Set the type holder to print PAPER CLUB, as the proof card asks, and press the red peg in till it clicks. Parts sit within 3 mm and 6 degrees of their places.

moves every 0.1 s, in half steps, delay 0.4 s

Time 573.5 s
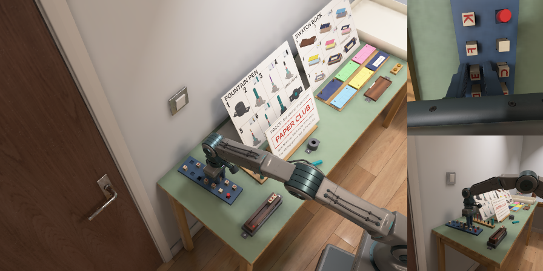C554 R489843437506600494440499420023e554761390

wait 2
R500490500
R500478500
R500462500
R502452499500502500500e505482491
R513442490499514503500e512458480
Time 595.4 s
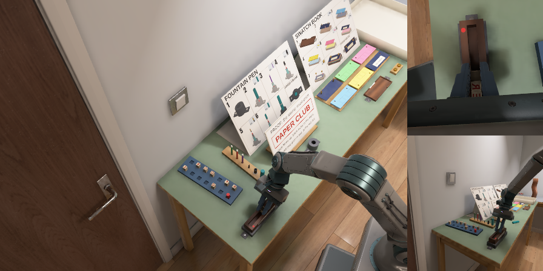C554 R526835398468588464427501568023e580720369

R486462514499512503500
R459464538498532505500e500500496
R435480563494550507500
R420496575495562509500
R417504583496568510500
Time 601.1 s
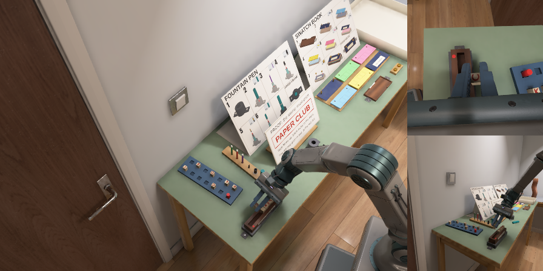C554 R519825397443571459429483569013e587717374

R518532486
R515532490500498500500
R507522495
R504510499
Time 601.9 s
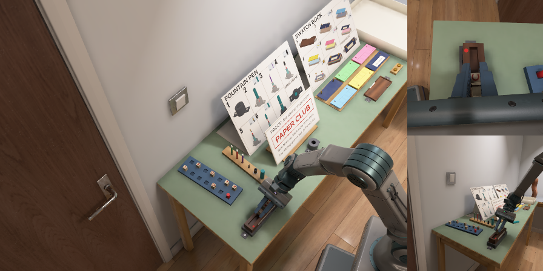C554 R522831394444571457427483566013e585718376

R497506503487500484500
R498506505488500486500
R498504505489500489500
R502504506
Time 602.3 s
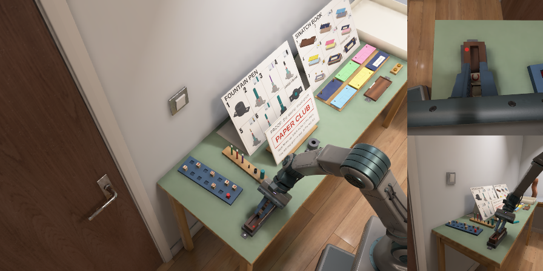C554 R523832394447572455427488567013e584719376

R502506506
R503506503
R501504502
R500504500
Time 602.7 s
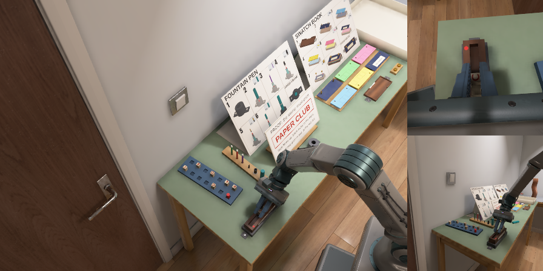C554 R522833395454572449426500567013e581722378

hold
hold
R500504500500500500510
hold
hold
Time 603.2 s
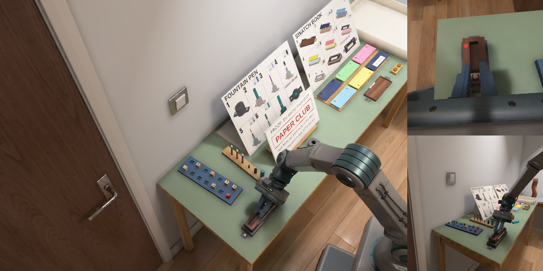C554 R523834395454572448426500567013e580723379

hold
R500488500
R500472500
R484462513500510500500
R454466536502530499500
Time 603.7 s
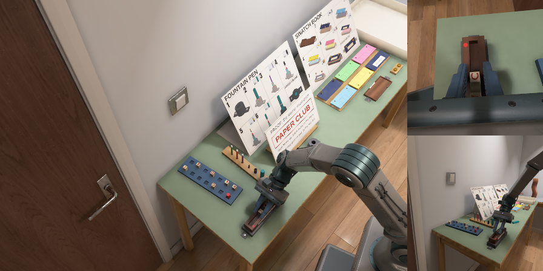C554 R523834395454572448426500567023e580723379

R423480561502550499500
R404496577500562500500
R394506585500570500500e460526492
R389510589500572500500
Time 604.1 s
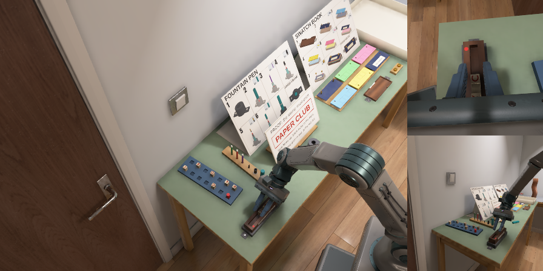C554 R522830396452572449427500569023e582721378

R389510588502574499500
R390512591502574499500
R393510588502572499500
R400508583503568501500
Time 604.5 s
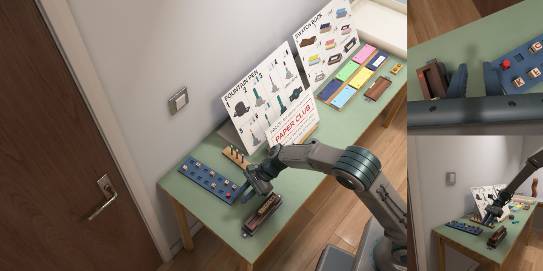C554 R504828410437573472460501592023e578723377

R406508578503564501500e432572471
R413508574501560502500e421592454
R418506565501554502500e415616439
R434502550503542501500e430612448
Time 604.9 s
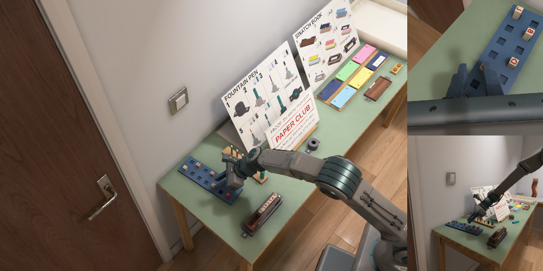C554 R482830428433574505508501600023e568732374

R451502535503532501500e450594466
R474500521e474556483
Re488524492
hold
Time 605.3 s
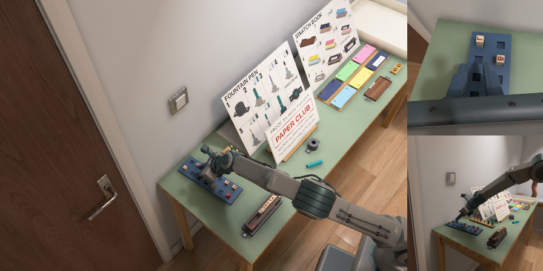C554 R464832443440574531548502588023e553749367

R500500500500502500500
hold
hold
R489508511
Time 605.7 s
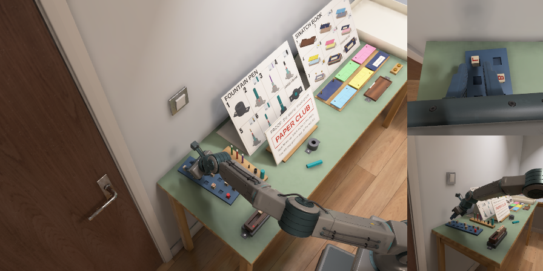C554 R458833448445574539560501580023e546762362

R476516520
R462528530
R460530529
R471532520
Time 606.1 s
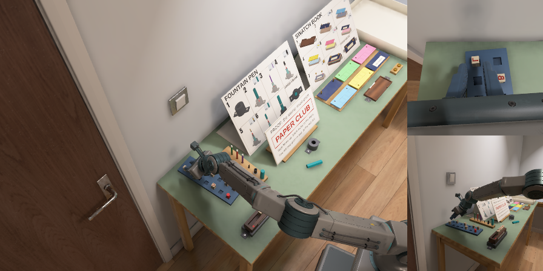C554 R458833448446574540560501580023e546763362

R488532507
R498520501
R502512499
R501506502
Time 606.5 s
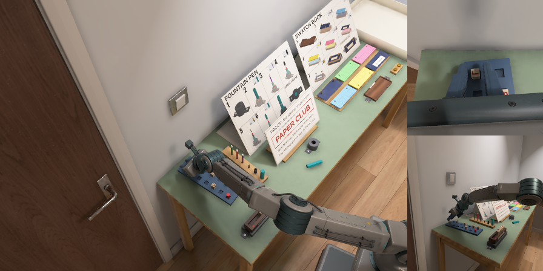C554 R451837453446574540561501580023e544773369

hold
R500500500
R500498500502500499477
hold
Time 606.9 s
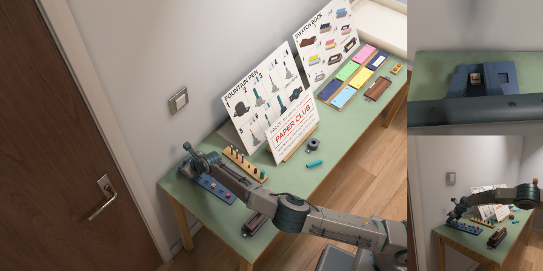C554 R450842454446574540561501580023e543777371

R500500500
hold
hold
hold
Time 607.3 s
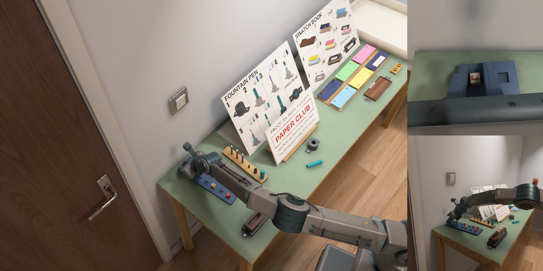C554 R450842454446574540560501580014e543777371

R502490499
R502478499
R500462500
R502454499500498500500
R516440487500490500500
R536432471502480499500
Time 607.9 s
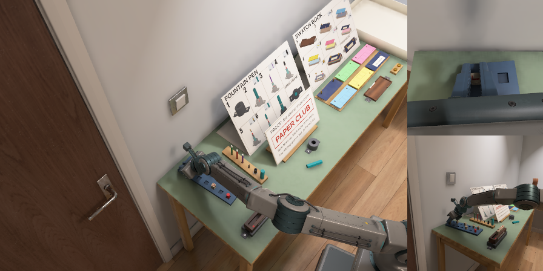C554 R450842454446574540560501580013e543777370

R557446449503464497500
R575472435505454496500e558376488
R590492423505446496500e569380500
R599500413505440496500e572392508
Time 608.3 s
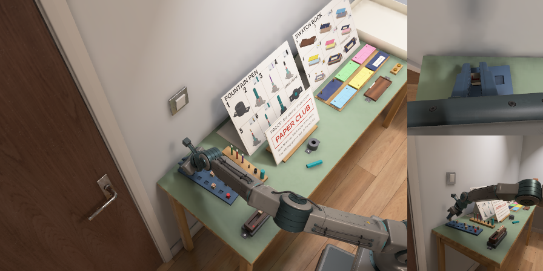C554 R451833453445574539558500581013e544770369

R601502408506436498500e569408511
R601504408506434498500e564426509
R602504410506434500500e558442509
R604504409506434500500e552450507
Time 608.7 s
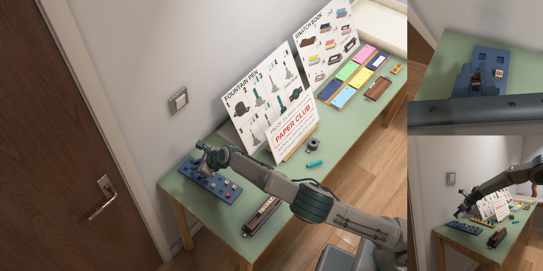C554 R465825441436573525532496595013e555745366

R606504408504434500500e548458507
R606504408505434502500e545464506
R601504412503436503500e538470504
R593502420503442503500
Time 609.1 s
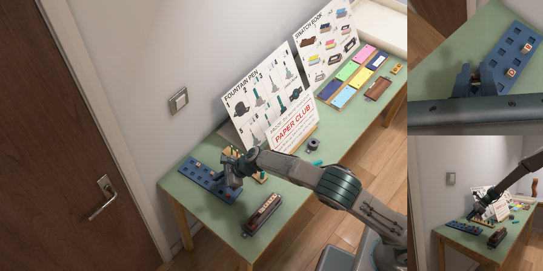C554 R485825422431573499488491599013e569729368

R574502436503454501500
R553502455503466501500
R529502476500480500500
R512502493
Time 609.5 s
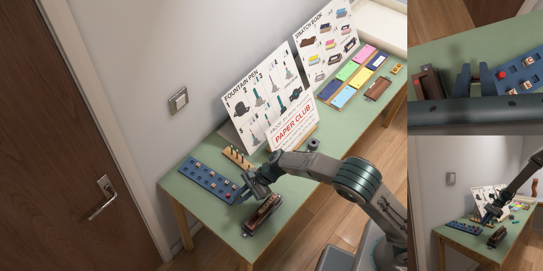C554 R506825403436572472447485584013e579721368

hold
R501500502
hold
R507510495
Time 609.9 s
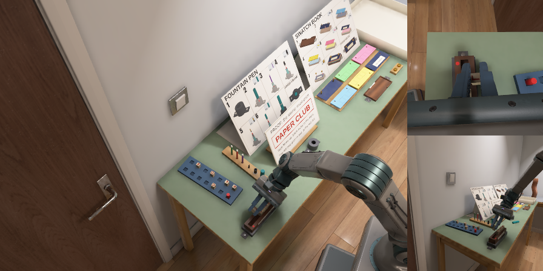C554 R517825393444571458428483567013e583718368

R515528490
R515532490502500499500
R509524494
R503514497
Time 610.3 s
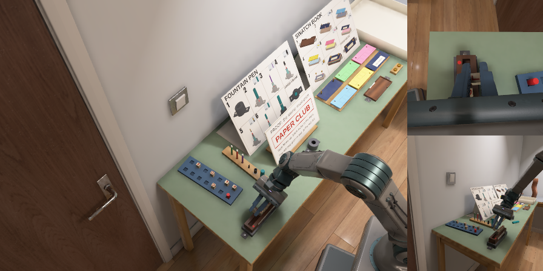C554 R518825393444571458428483567013e583718369

R503508497
R503504497497500497500
R502502499493500494500
R499504503489500489500
